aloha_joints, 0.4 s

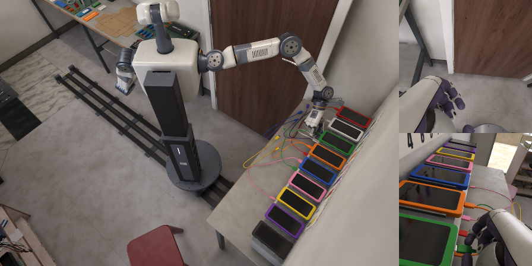R joints 135 74 113 68 -26 51 -15, -92 -766 917, -31 -33 -89, -73 68 1, 4, tips 13 35 105, 18 61 109, 6 45 63, -10 43 56, -22 42 51. L joints 15 27 -27 126 52 -96 54, 365 63 946, -51 -44 -74, -86 21 46, 14, tips 17 -26 106, 17 -67 108, 7 -43 74, -10 -40 66, -21 -39 60. Torso joints 768. Base. Camera -868 -353 2104, 53 15 -84, 13 -99 -10
[0.257, 0.473, -0.472, 2.203, 0.905, -1.681, 0.948, 0.15, 0.017, -0.026, 0.106, 0.017, -0.067, 0.108, 0.007, -0.043, 0.074, -0.010, -0.040, 0.066, -0.021, -0.039, 0.060, 2.360, 1.291, 1.967, 1.185, -0.451, 0.897, -0.257, 0.04, 0.013, 0.035, 0.105, 0.018, 0.061, 0.109, 0.006, 0.045, 0.063, -0.010, 0.043, 0.056, -0.022, 0.042, 0.051, 0.768, 0.000, 0.000, 0.000]

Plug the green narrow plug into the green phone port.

[0.256, 0.473, -0.472, 2.204, 0.905, -1.680, 0.948, 0.15, 0.017, -0.026, 0.107, 0.017, -0.067, 0.108, 0.007, -0.043, 0.075, -0.010, -0.040, 0.066, -0.021, -0.039, 0.059, 2.440, 1.253, 1.897, 1.283, -0.486, 0.805, -0.319, 0.12, 0.016, 0.027, 0.106, 0.018, 0.066, 0.107, 0.006, 0.044, 0.072, -0.010, 0.040, 0.063, -0.022, 0.040, 0.057, 0.768, 0.000, 0.000, 0.001]
